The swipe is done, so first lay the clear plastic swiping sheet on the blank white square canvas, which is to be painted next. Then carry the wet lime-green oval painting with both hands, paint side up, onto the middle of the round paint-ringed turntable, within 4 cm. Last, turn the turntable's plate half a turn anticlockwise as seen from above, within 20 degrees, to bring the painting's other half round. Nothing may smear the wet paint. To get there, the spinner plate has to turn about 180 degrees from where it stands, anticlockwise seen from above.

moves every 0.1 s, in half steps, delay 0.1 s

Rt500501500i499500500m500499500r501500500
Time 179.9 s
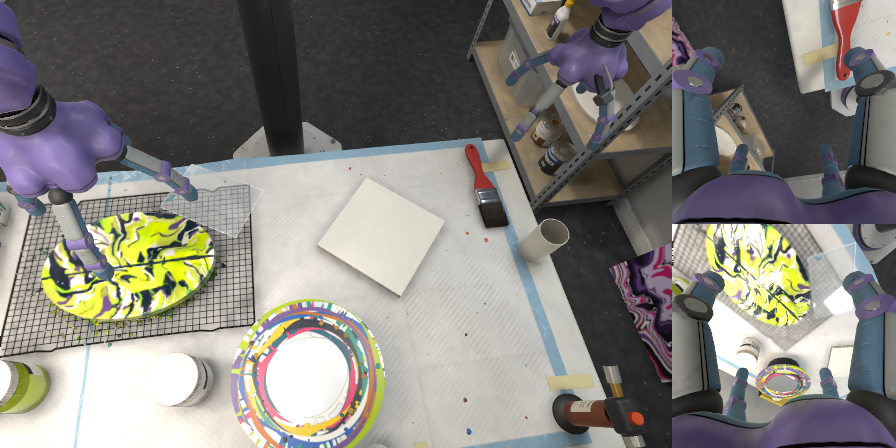C565 R422626320500600500599500512196t500390679i609500679m500609679r391500679 L622658393500600500420500440195t500610679i610500679m500390679r390500679

R503508508499498502500t500512500i488500500m500488500r512500500
R507520517496494504500
R512532530491490509500t500510499i490500499m500490499r511500499
R517542542488486510500t500506499i490500499m500490499r510500499
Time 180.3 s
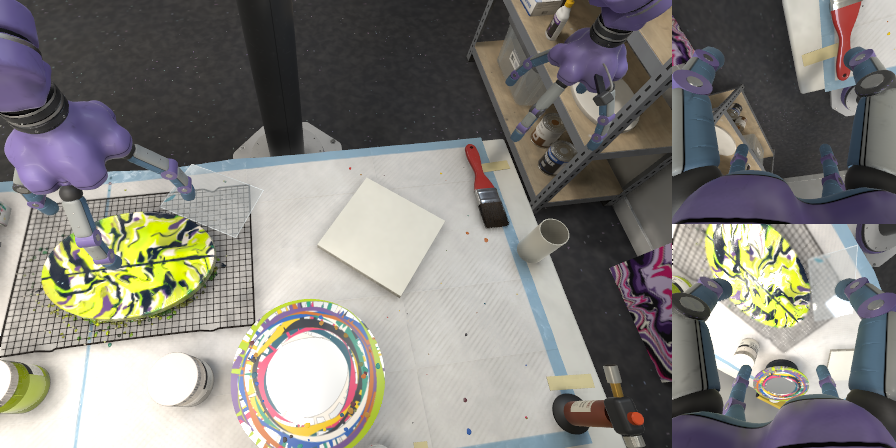C565 R423629322497600497599503515177t500402679i598500679m500598679r402500679 L622658393500600500420500440195t500610679i610500679m500390679r390500679

R518548549486484511500t500505500i489500500m500489500r511500500
R516548553484484510500t500505500i488500500m500488500r512500500
R515548555485484508500t500507500i487500500m500487500r513500500
R514548554488482507500t500508500i488500500m500488500r512500500
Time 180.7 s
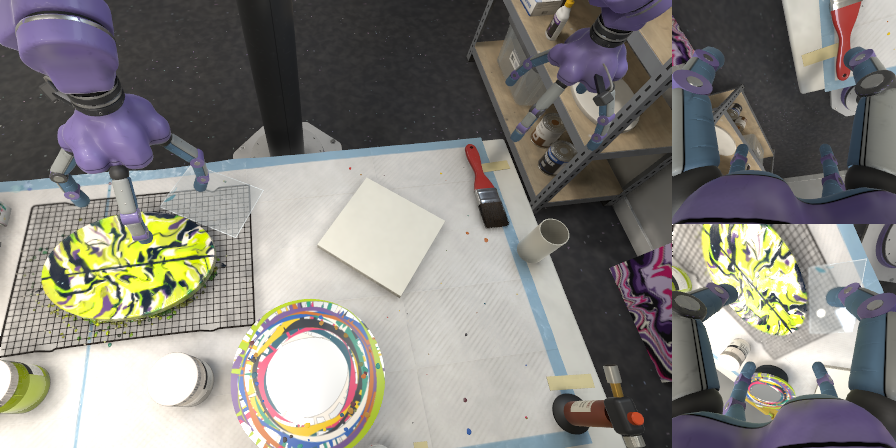C565 R427639332490598485596513525156t500409679i584500679m500584679r416500679 L622658393500600500420500440195t500610679i610500679m500390679r390500679

R512546553488482505500t500509500i488500500m500488500r512500500
R510546556487482505500t500509500i488500500m500488500r512500500
R507544557487482505500t500509500i488500500m500488500r512500500
R505544558487480505500t500509500i488500500m500488500r512500500
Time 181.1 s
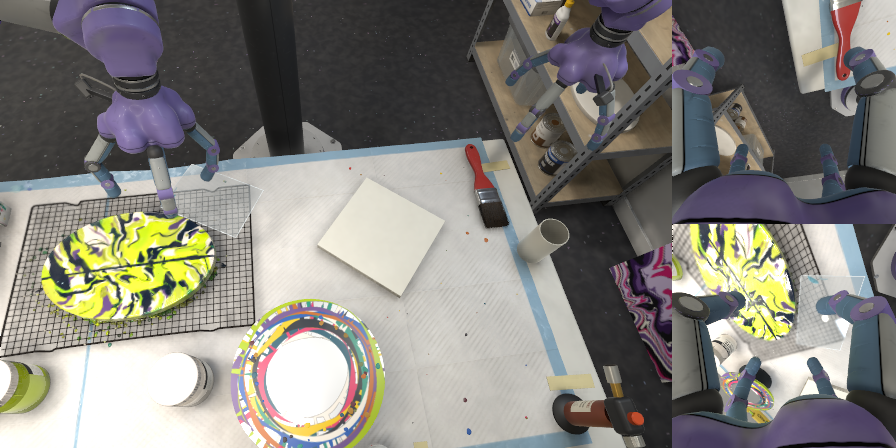C565 R429649344488596474591521536129t500421679i569500679m500569679r431500679 L622658393500600500420500440195t500610679i610500679m500390679r390500679

R502544559487480503500t500509500i488500500m500488500r512500500
R499542560487482503500t500511500i488500500m500488500r512500500
R498540559488482501500t500512500i488500500m500488500r512500500
R495540560488480501500t500512500i488500500m500488500r512500500
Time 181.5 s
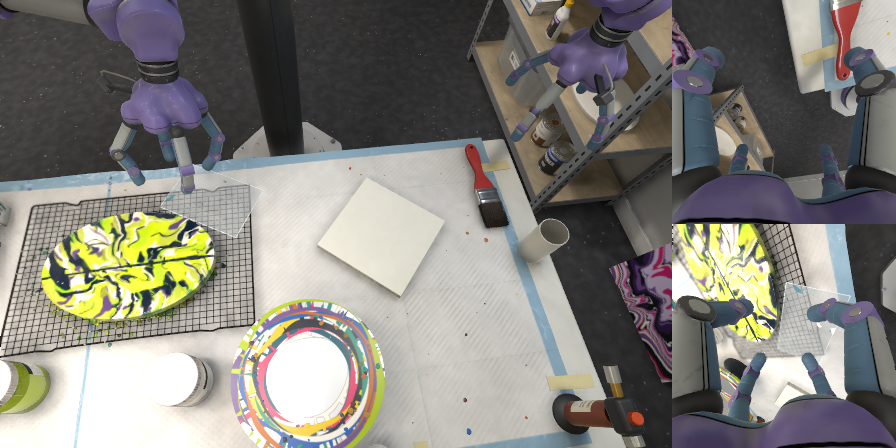C565 R430658356490592463584528546101t500434679i555500679m500555679r446500679 L622658393500600500420500440195t500610679i610500679m500390679r390500679

R490542560491480500500t500512500i488500500m500488500r512500500
R487542558493484501500t500512500i488500500m500488500r512500500
R482544554495484502500t500512500i488500500m500488500r512500500
R479546552496486500500t500512500i488500500m500488500r512500500
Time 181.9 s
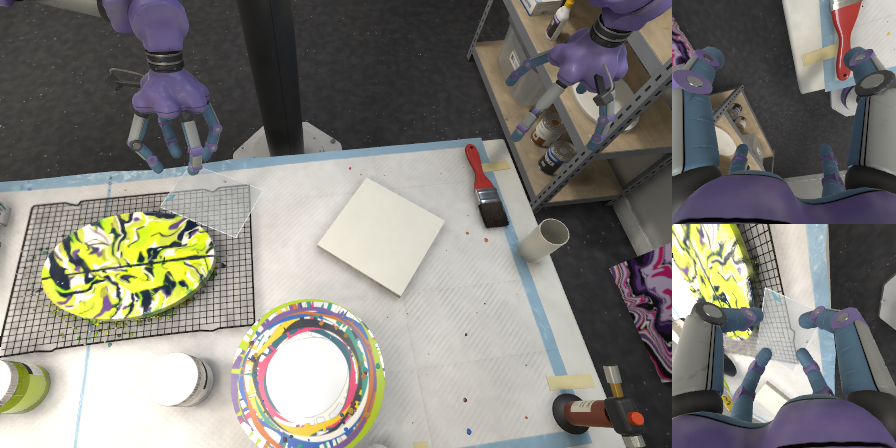C565 R427667368495589455577532555071t500450679i540500679m500540679r460500679 L622658393500600500420500440195t500610679i610500679m500390679r390500679

R480542544498488499500t500512500i489500500m500489500r511500500
R483532534498492499500t500512500i494500500m500494500r506500500
R489520521500494500500t500512500i496500500m500496500r504500500
R496508509t500503498i493500497m500493497r507500497
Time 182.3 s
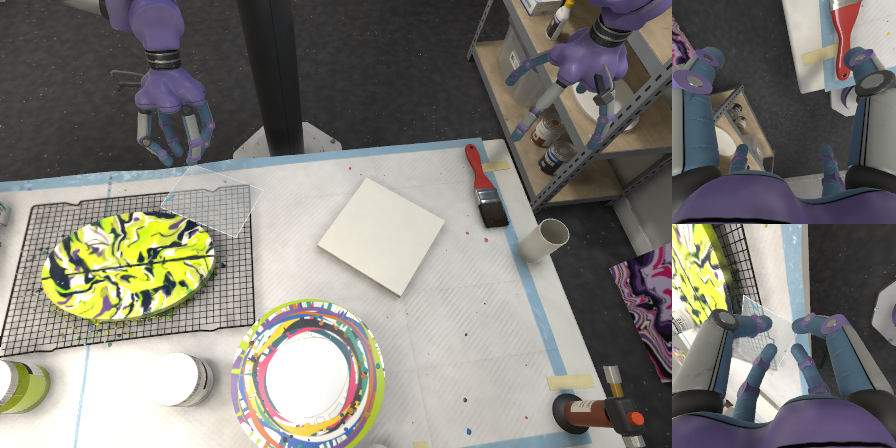C565 R423675377498588453573534560044t500465679i529500679m500529679r471500679 L622658393500600500420500440195t500610679i610500679m500390679r390500679

Rt500511494i480500490m500480490r520500490
R500500500t500504499i494500498m500494498r506500498
Rt500511497i488500494m500488494r511500494
Rt500515493i482500489m500482489r517500489
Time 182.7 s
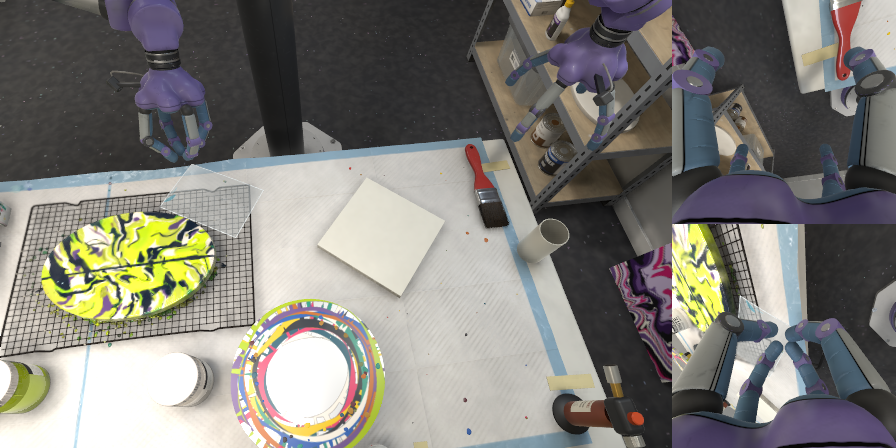C565 R423675377499588453572533561023t500475676i517500674m500517674r484500674 L622658393500600500420500440195t500610679i610500679m500390679r390500679

R501510498t500497503i511500505m500511505r488500505
R501522498i517501508r483501508
R501528498
R502526496
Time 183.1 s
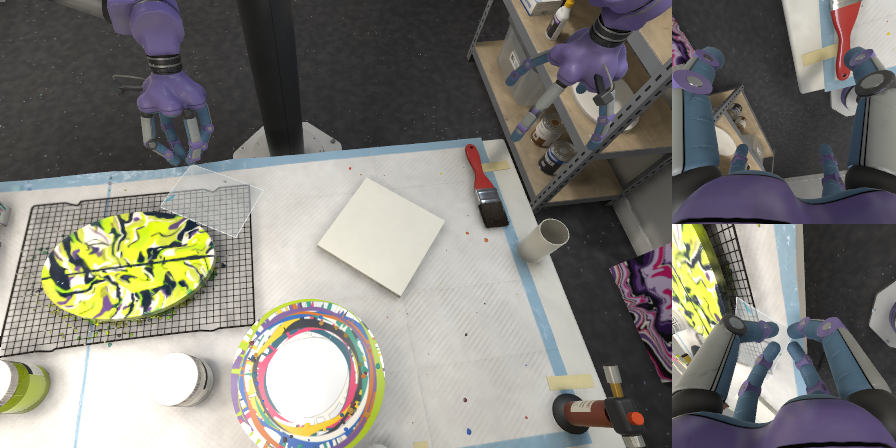C565 R423678377499588453572533561029t500474678i523500677m500523678r476500677 L622658393500600500420500440195t500610679i610500679m500390679r390500679

R503524495r498500501
R504518493
R503512495m500501500
R501506498
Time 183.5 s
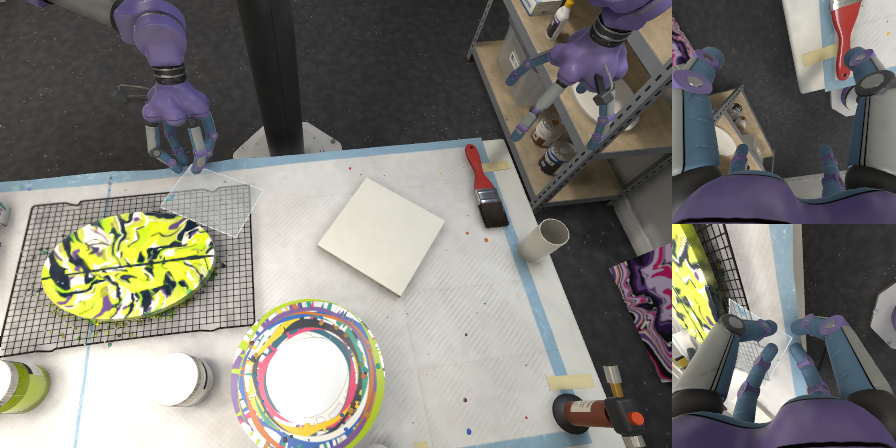C565 R424683376499588453572533561034t500473679i527500679m500526679r473500679 L622658393500600500420500440195t500610679i610500679m500390679r390500679

hold
hold
R500502500
R500506500
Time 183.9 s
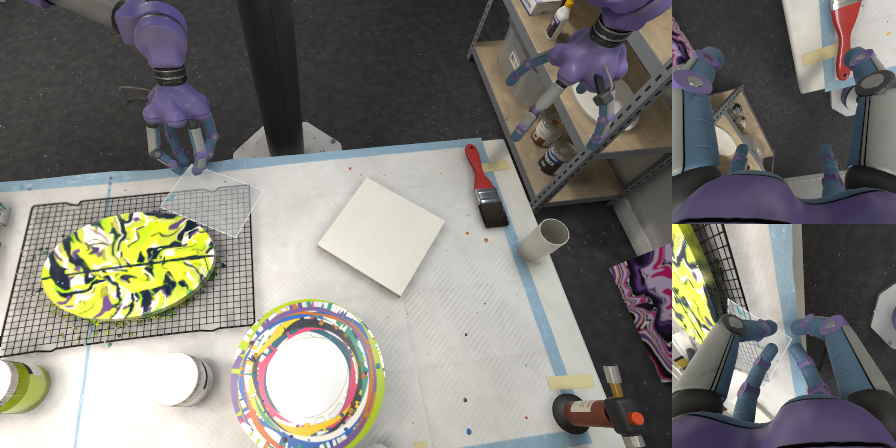C565 R424683376499588453572533561035t500473679i527500679m500527679r473500679 L622658393500600500420500440195t500610679i610500679m500390679r390500679

hold
hold
hold
R503498495
R504496493498500499500m501502501
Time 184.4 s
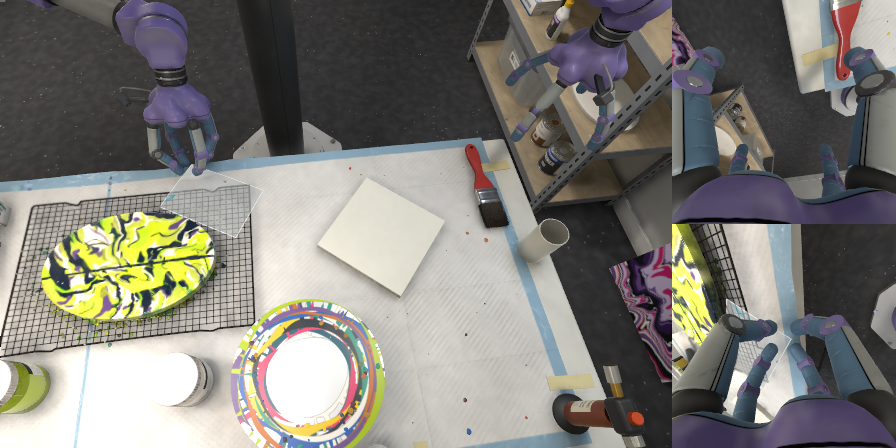C565 R424684376499588453572533561034t500473679i527500678m500526678r473500679 L622658393500600500420500440195t500610679i610500679m500390679r390500679

R505496494487500498500m500501501
R505498498478500500500
R504498502471500499500
R502498501469500500500
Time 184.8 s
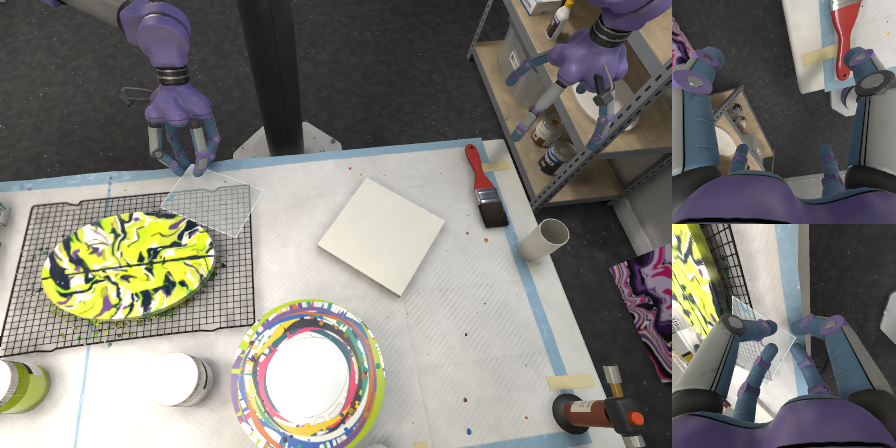C565 R425683374499584446572538558035t500473679i527500679m500528679r473500679 L622658393500600500420500440195t500610679i610500679m500390679r390500679

R503498499472500502500
R506498492484500501500
R506500483494500499500
R508500479
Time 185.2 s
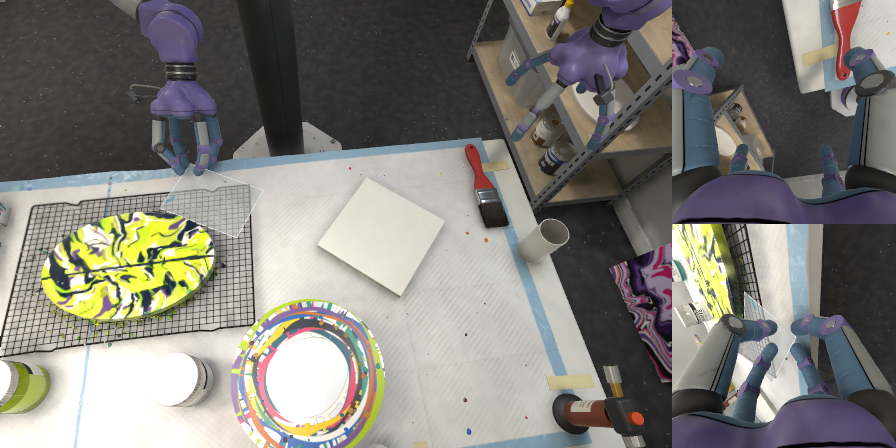C565 R426682373498574433572548550035t500473679i527500679m500528679r473500679 L622658393500600500420500440195t500610679i610500679m500390679r390500679

R508500484
R504500491
hold
hold
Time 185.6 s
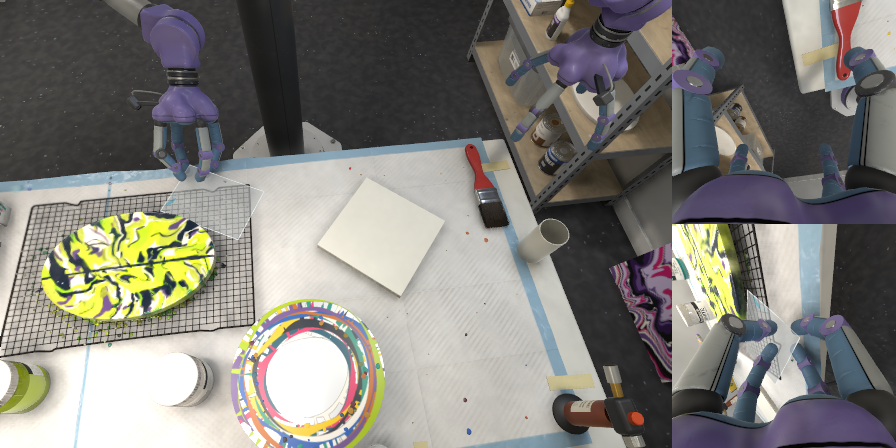C565 R427683370498573432572548550035t500473679i527500679m500528679r473500679 L622658393500600500420500440195t500610679i610500679m500390679r390500679

R497498496493496501500t500502500i498500500m500497499r502500500
R495496493487494500500t500512500i489500500m500487499r512500500
R493496501485494499500i488500500
R494496508485498499500t500502499i497500498m500496498r504500498
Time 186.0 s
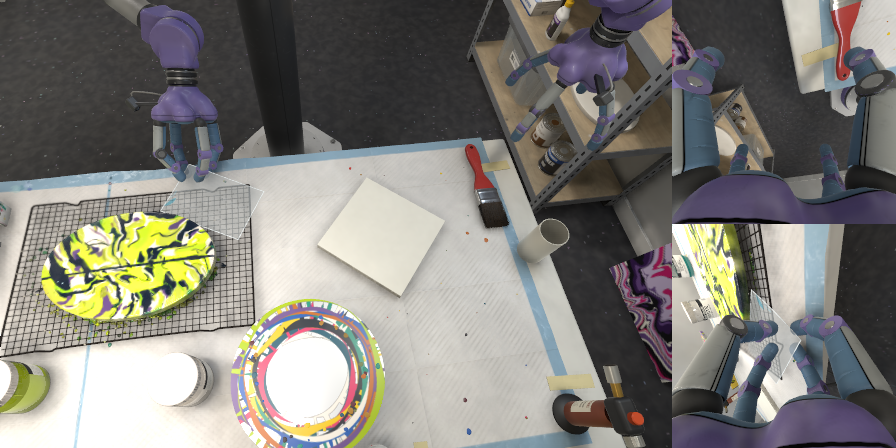C565 R427682369500570429571550549028t500477679i524500679m500524679r476500679 L622658393500600500420500440195t500610679i610500679m500390679r390500679

R494496513485500499500t500503499i495500498m500495498r505500498
R496496513485500499500i498500499m500498499
Ri496500499m500497499r504500499
R498498504496500500500
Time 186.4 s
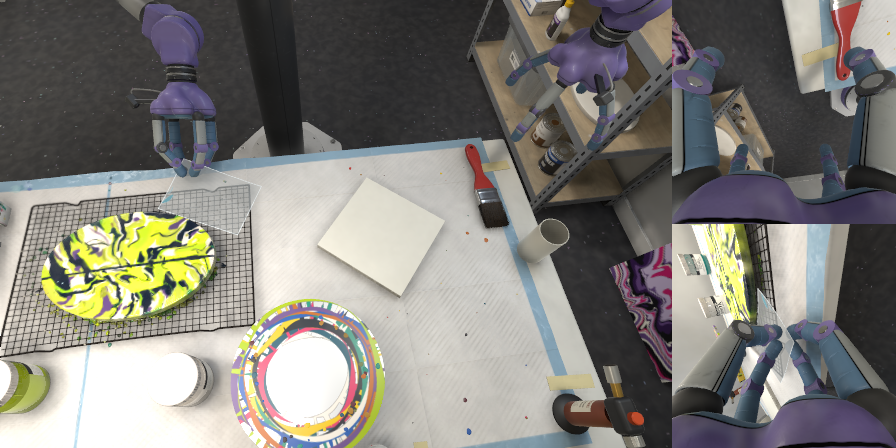C565 R425681370501562421570555544012t500484678i516500678m500516677r484500678 L622658393500600500420500440195t500610679i610500679m500390679r390500679

Ri498500500
R500500500m500499500
hold
hold
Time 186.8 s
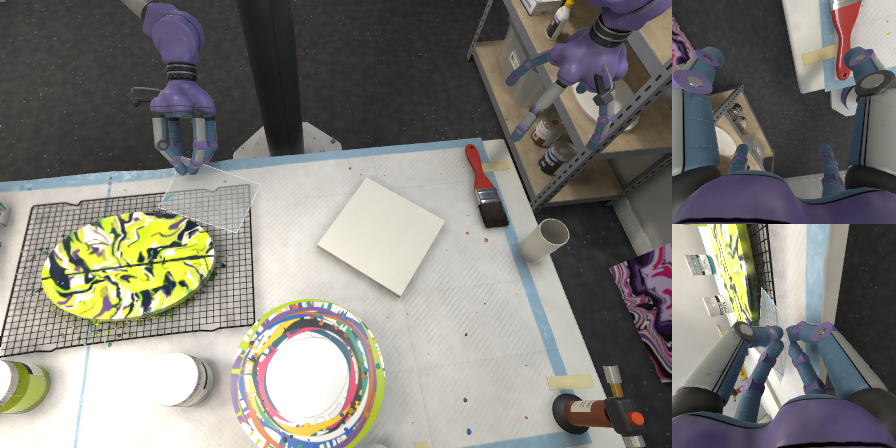C565 R425681371501560420570556543010t500485678i514500677m500514677r486500677 L622658393500600500420500440195t500610679i610500679m500390679r390500679

R501492512493496501500
R503480521487492500500
R514466525480488499500t500501500r501500500
R529454519477484497500
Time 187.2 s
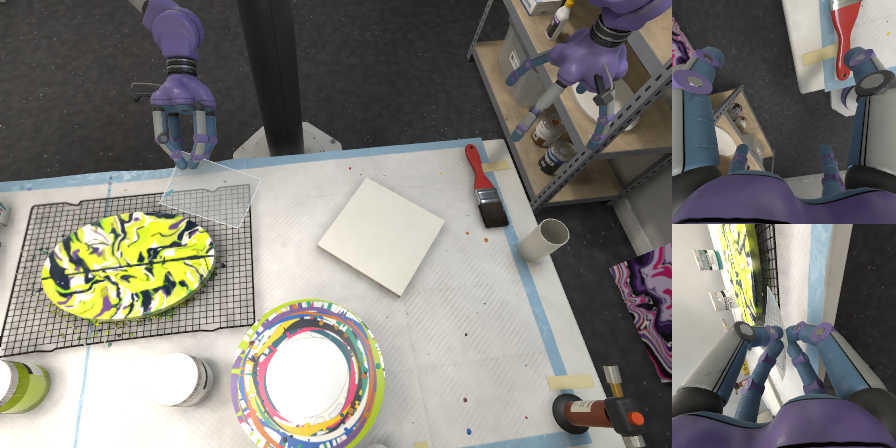C565 R426677374504555417569559542009t500485678i514500677m500514677r486500677 L622658393500600500420500440195t500610679i610500679m500390679r390500679

R539450511478484496500
R544452502481484497500i499500500m500499500r501500500
R543460495486488497500
R532472494490490497500
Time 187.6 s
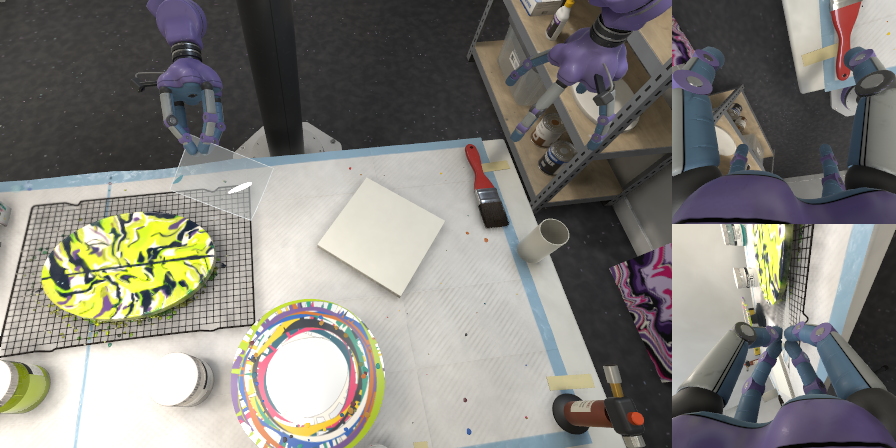C565 R435667375514542410565565540009t500486678i513500677m500514677r486500677 L622658393500600500420500440195t500610679i610500679m500390679r390500679

R518486495
hold
hold
hold
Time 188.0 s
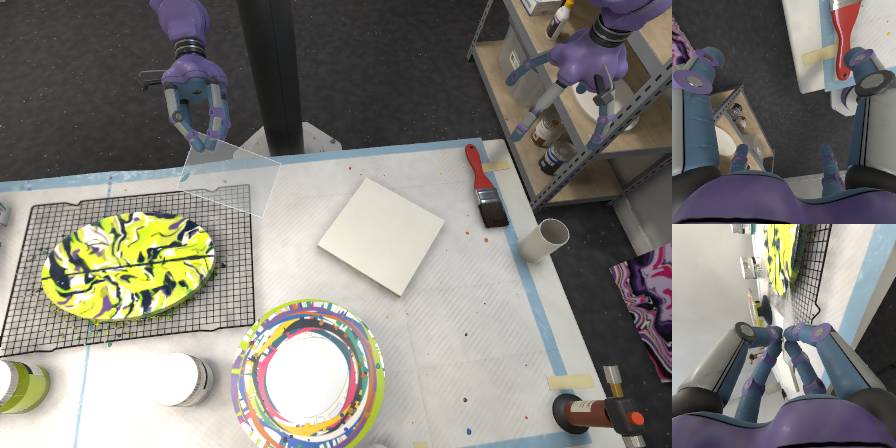C565 R438664374517539410564565540009t500486678i513500678m500514677r486500677 L622658393500600500420500440195t500610679i610500679m500390679r390500679

R500500500
R502496501498498499500
R507484499495494497500
R515472496488488496500
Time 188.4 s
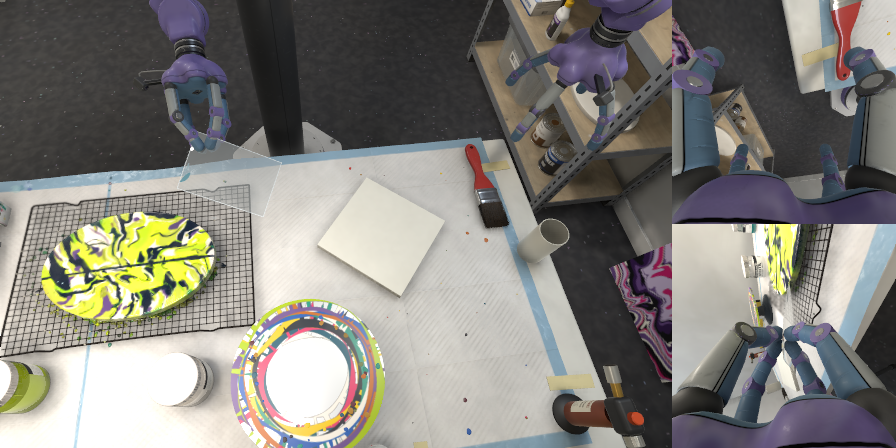C565 R438663374518538409564565541009t500486678i513500678m500514677r487500677 L622658393500600500420500440195t500610679i610500679m500390679r390500679

R528456494481482493500
R539446488478478491500
R552444481478474491500
R563446476480472495500t500501500
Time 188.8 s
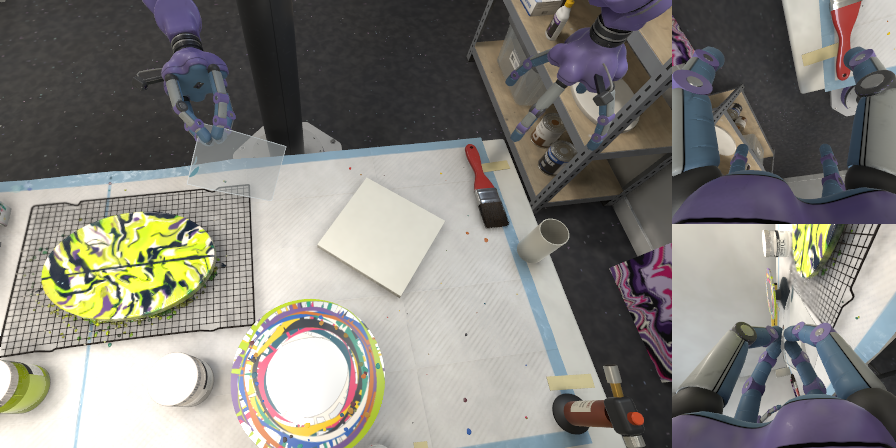C565 R446653372533525409562568540009t500486678i513500678m500514677r486500677 L622658393500600500420500440195t500610679i610500679m500390679r390500679

R571452468484470496500
R576456464488470496500m500498500
R575464461494472499500t500501499i499500499r502500499
R574470463498476499500
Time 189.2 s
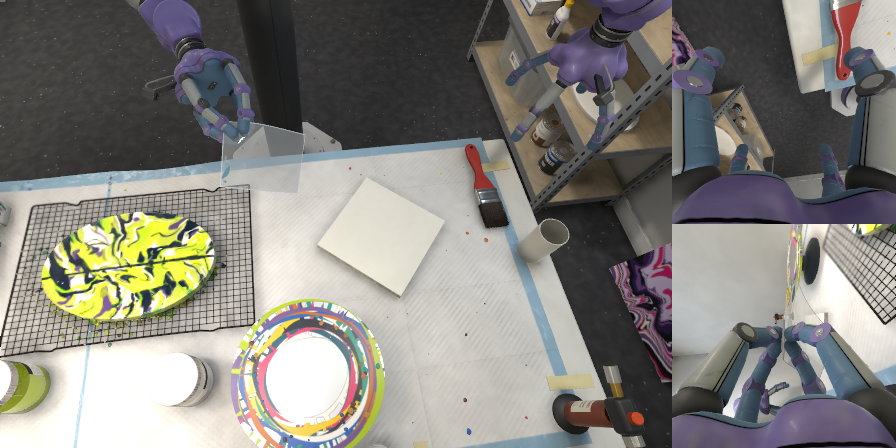C565 R462643365552514416554570546008t500486678i513500678m500514678r486500677 L622658393500600500420500440195t500610679i610500679m500390679r390500679

R566476466500480500500
R556482468500482500500i499500500
R550486471500482500500
R549488473502484501500
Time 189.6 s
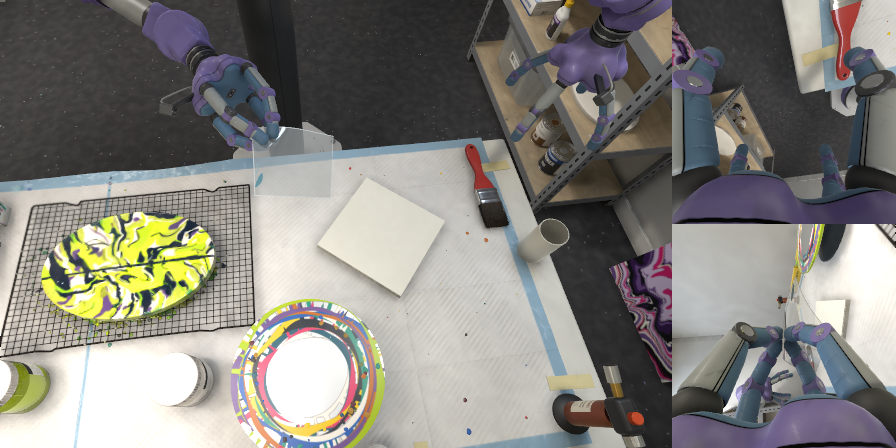C565 R476638358564514424547571553007t500487678i513500677m500513678r487500677 L622658393500600500420500440195t500610679i610500679m500390679r390500679

R548492475502486501500
R548494475502486501500
R546494474502486501500
R549496473504486502500
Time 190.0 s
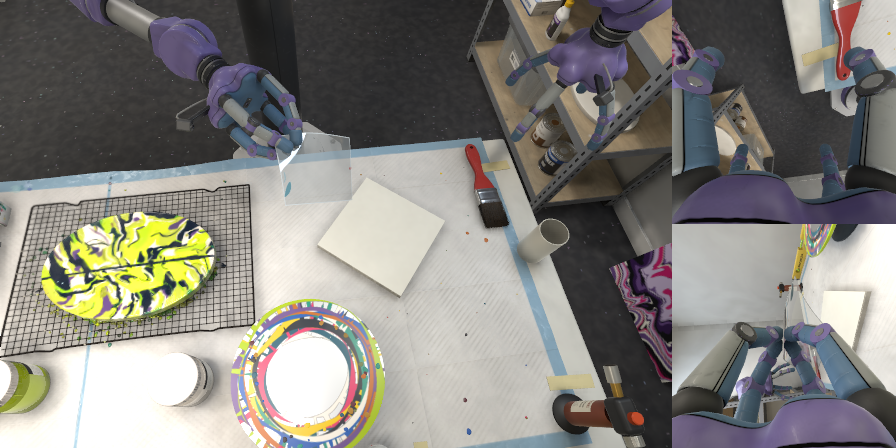C565 R486636353571515432541570558007t500487678i513500677m500513678r487500677 L622658393500600500420500440195t500610679i610500679m500390679r390500679

R553496475504486502500
R557498475504486502500
R565502472503486504500
R579502466503484504500
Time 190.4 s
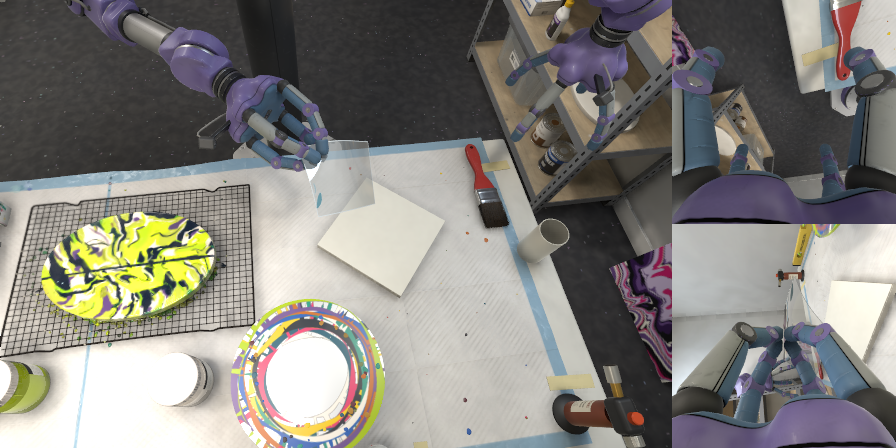C565 R498636347578517439534570563007t500487678i513500677m500513678r487500677 L622658393500600500420500440195t500610679i610500679m500390679r390500679

R590502462503482504500
R593504461503482504500
R592508463502482505500
R590512462504482506500
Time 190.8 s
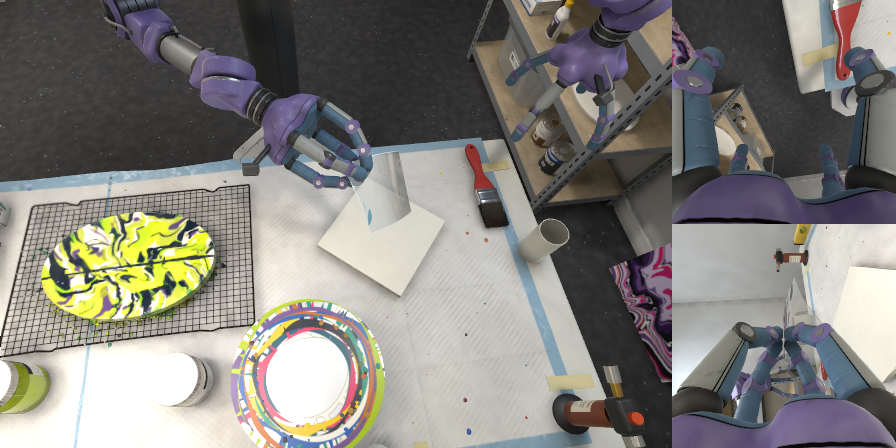C565 R517637339584520449524569568007t500487678i513500677m500513678r487500677 L622658393500600500420500440195t500610679i610500679m500390679r390500679

R566526466506482510500
R527546473507482517500
R487566478510484521500
R461576479510490521500
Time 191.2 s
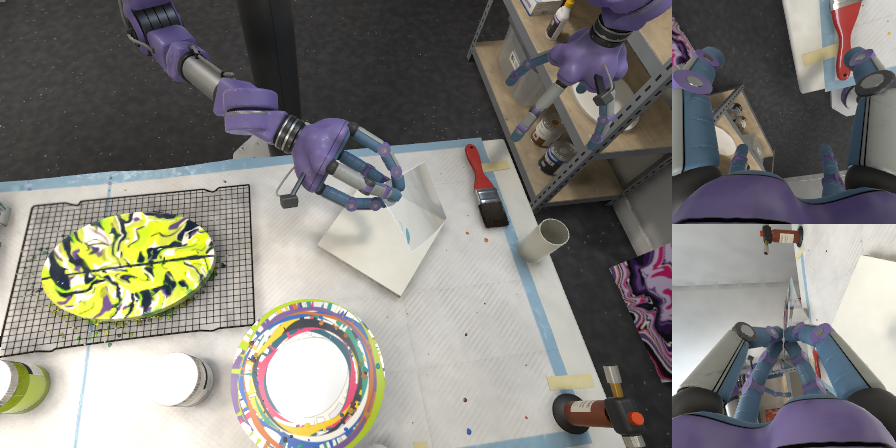C565 R528644333588529462509568573007t500487678i513500677m500513678r487500677 L622658393500600500420500440195t500610679i610500679m500390679r390500679

R452584480509494522500
R452586480510494525500
R459586480510494529500
R467582481509494531500
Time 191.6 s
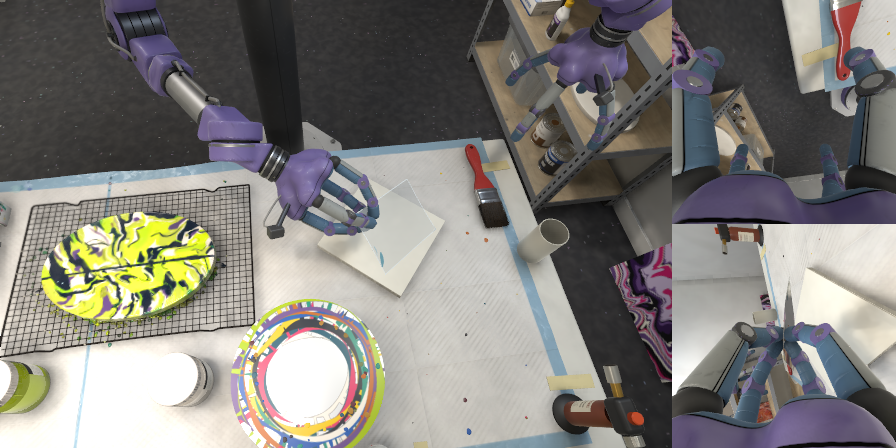C565 R519663329583546470494562578007t500487678i513500677m500513678r487500677 L622658393500600500420500440195t500610679i610500679m500390679r390500679

R475570488510494529500
R484552492508496524500
R491532496505498516500
hold
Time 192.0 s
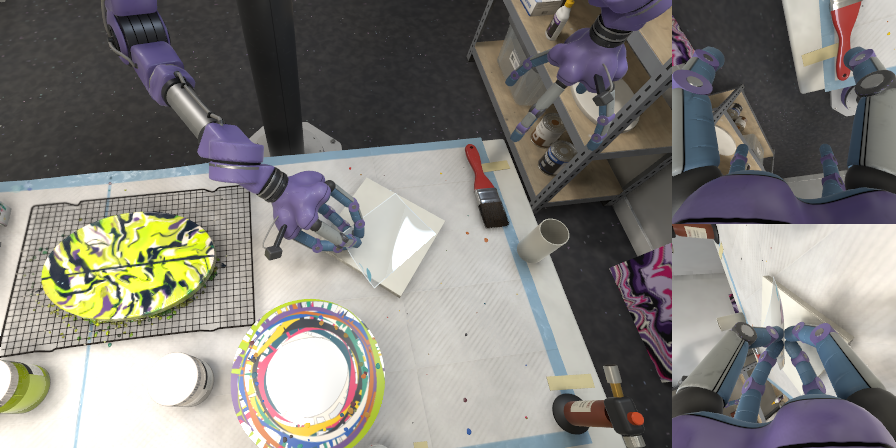C565 R513677327574563476479555581007t500487678i513500677m500513678r487500677 L622658393500600500420500440195t500610679i610500679m500390679r390500679

hold
hold
R507500499502500510500
R512500499505500518500t500498500i503500500m500502500r498500500
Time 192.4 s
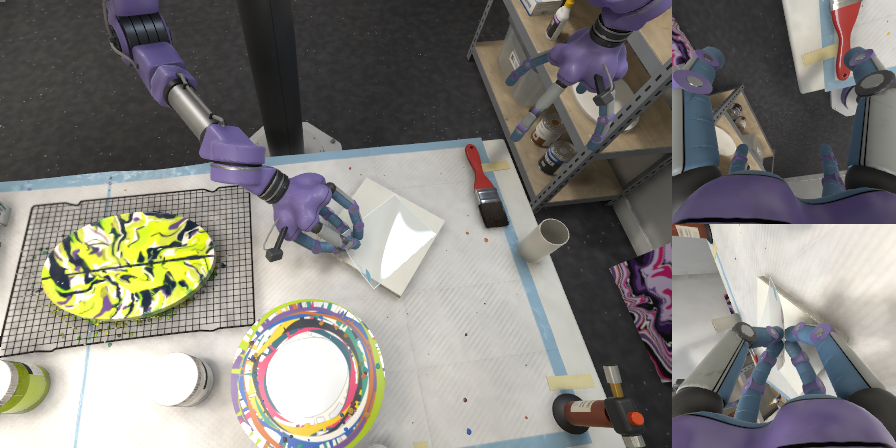C565 R513678327573565477478554581007t500487678i513500677m500513678r487500677 L622658393500600500420500440195t500610679i610500679m500390679r390500679

R515500501506500519500t500492501i508500501m500508501r492500501
R513500502506500519500t500489501i511500501m500511501r489500501
R500500500504500515500r491500502
R487500498504500511500
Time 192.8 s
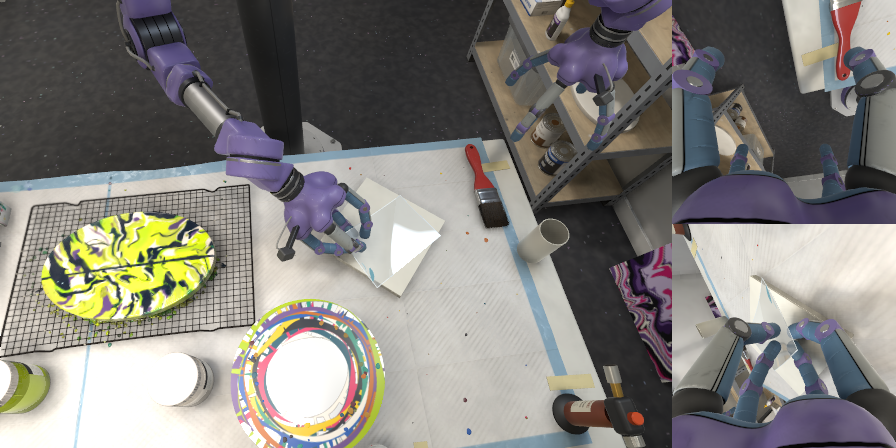C565 R516678327563575480471547584024t500477679i521500678m500521678r479500678 L622658393500600500420500440195t500610679i610500679m500390679r390500679

R478502496503500508500
R478502496502500510500
R479502496502500510500
R481500497503500508500
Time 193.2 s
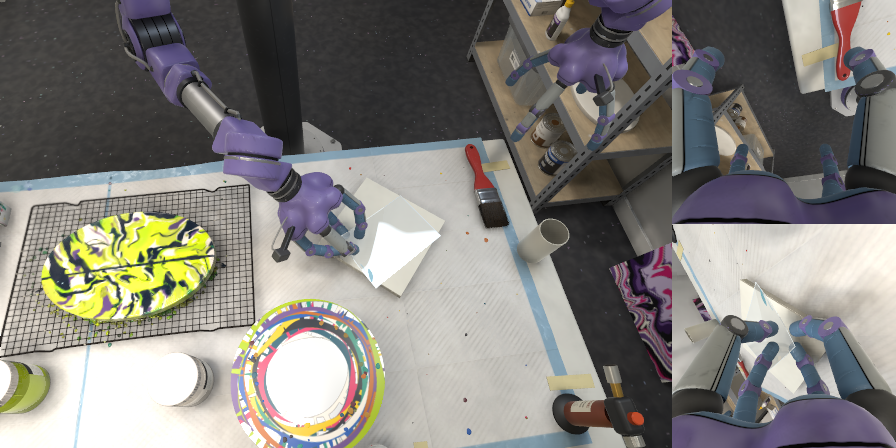C565 R510678326557580481468543584030t500475679i524500678m500524679r476500679 L622658393500600500420500440195t500610679i610500679m500390679r390500679

R487502498
hold
hold
R500500500
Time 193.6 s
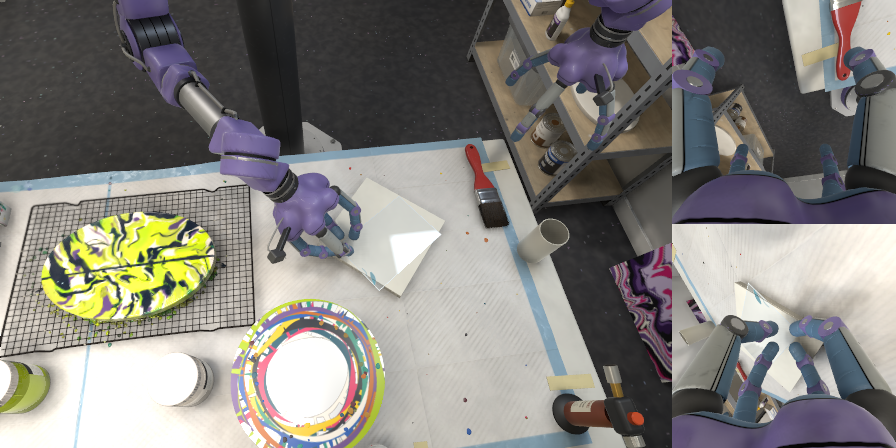C565 R509679326556581482467542585030t500475679i524500678m500524679r476500679 L622658393500600500420500440195t500610679i610500679m500390679r390500679

R500496500t500494500i506500500m500506500r493500499
R500476500t500482500i518500500m500518500r482500499
R496454498t500473500i529500500m500529500r471500500
R478438485496508491500t500470500i536500500m500536500r464500500
R456434472489516481500t500464500i538500500m500538500r462500500
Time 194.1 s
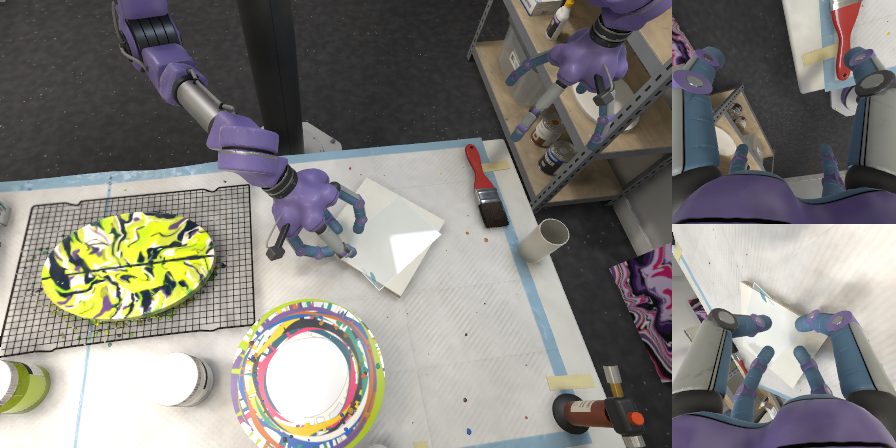C565 R508674326556581482467542585063t500457679i540500678m500540679r460500678 L622658393500600500420500440195t500610679i610500679m500390679r390500679

R436436468484520474500t500463500i538500500m500538500r462500500
R425444467481522471500t500463500i538500500m500538500r462500500
R415460469478522471500t500473500i532500499m500532499r468500499
R410474469478522473500t500483499i519500499 L498500499
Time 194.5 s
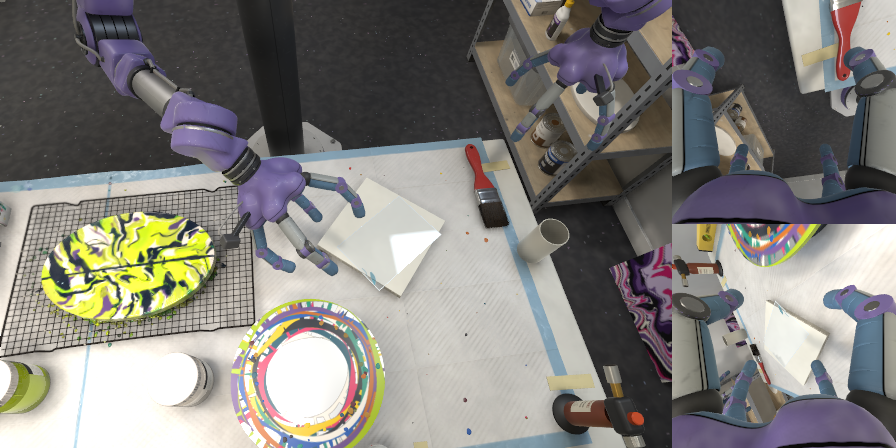C565 R496660319564568465487554583159t500410680i588500680m500589680r411500680 L622658393500600500420500440195t500610679i610500679m500390679r390500679

R407484472477520475500 L484500488495502506500
R409490473478516476500t500496500 L466502474491502513500
R408494474480512477500t500498500 L448500461487504522500
R407496476480510477500 L433498451481506529500
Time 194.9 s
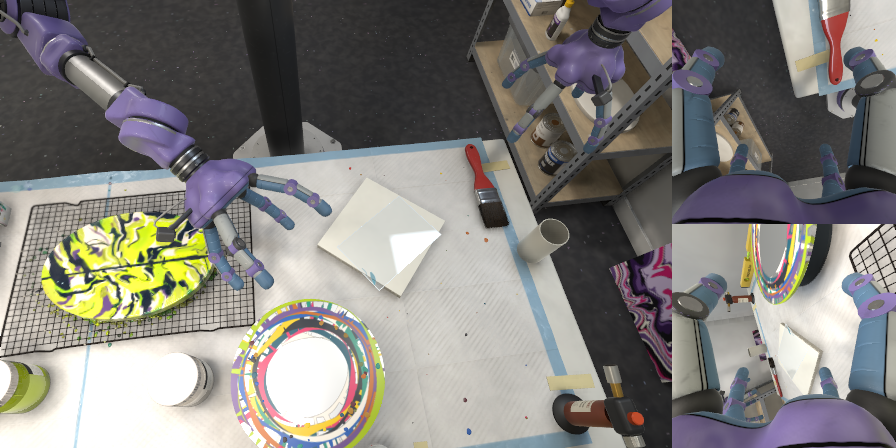C565 R478655312568550447509567574195t500393679i607500679m500608679r392500678 L618658391495600497420494440195t500610679i610500679m500390679r390500679

R406496478480508477500 L427496448480506532500
R403496479482506478500 L427496453480504532500
R401496480482502478500 L428496456480504532500
R396494484483500476500 L423494457480504535500
